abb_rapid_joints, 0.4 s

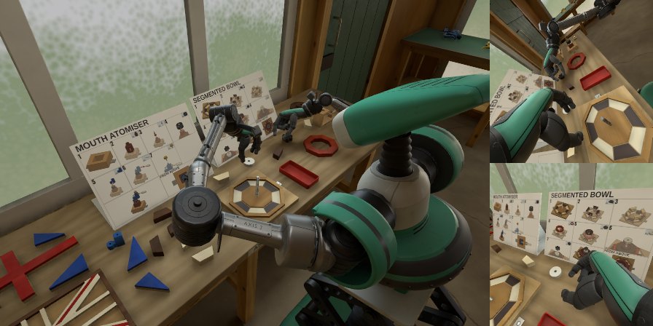R joints 50 57 -25 104 87 -62 32, 573 -186 129, -10 64 -76, 99 15 0, 16, tips 15 26 125, 15 69 126, 6 44 74, -10 40 66, -21 39 60. L joints 118 46 -91 100 118 -64 -28, 509 55 189, 0 0 -100, -16 99 0, 48, tips 15 -15 124, 24 -78 125, 6 -78 125, -10 -41 66, -21 -39 59. Torso joints 156. Base. Camera -45 612 789, 56 -54 -63, -69 -72 1
T_ROB_R: MoveAbsJ [50.4,56.9,-25.2,104.5,86.5,-61.6,31.6], vmax, fine, tool0;
T_ROB_R: g_MoveTo 15.6;
T_ROB_R: Set_thumb [15.3,25.6,124.5];
T_ROB_R: Set_index [15.3,68.6,125.6];
T_ROB_R: Set_middle [6.3,43.8,74.0];
T_ROB_R: Set_ring [-9.7,40.1,66.2];
T_ROB_R: Set_little [-21.2,39.5,59.6];
T_ROB_L: MoveAbsJ [117.8,45.6,-90.7,100.2,117.7,-64.2,-27.9], vmax, fine, tool0;
T_ROB_L: g_MoveTo 48.1;
T_ROB_L: Set_thumb [15.2,-15.3,124.0];
T_ROB_L: Set_index [23.6,-78.4,125.4];
T_ROB_L: Set_middle [6.4,-78.3,125.0];
T_ROB_L: Set_ring [-10.3,-40.8,66.2];
T_ROB_L: Set_little [-21.2,-39.4,59.3];
Set_torso [156.1];
Set_base [0.0,0.0,0.0];

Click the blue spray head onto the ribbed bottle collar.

T_ROB_R: MoveAbsJ [50.2,57.0,-25.0,104.3,86.9,-61.5,31.3], vmax, fine, tool0;
T_ROB_R: g_MoveTo 15.4;
T_ROB_R: Set_thumb [15.5,25.5,124.5];
T_ROB_R: Set_index [15.2,68.3,125.5];
T_ROB_R: Set_middle [6.2,43.1,73.7];
T_ROB_R: Set_ring [-9.7,40.0,66.2];
T_ROB_R: Set_little [-21.0,39.7,59.6];
T_ROB_L: MoveAbsJ [117.9,45.3,-90.7,100.1,117.6,-64.2,-27.7], vmax, fine, tool0;
T_ROB_L: g_MoveTo 48.0;
T_ROB_L: Set_thumb [15.1,-15.4,124.0];
T_ROB_L: Set_index [24.0,-78.3,125.4];
T_ROB_L: Set_middle [5.6,-78.2,125.3];
T_ROB_L: Set_little [-20.9,-39.5,59.4];
Set_base [1.5,33.7,0.0];
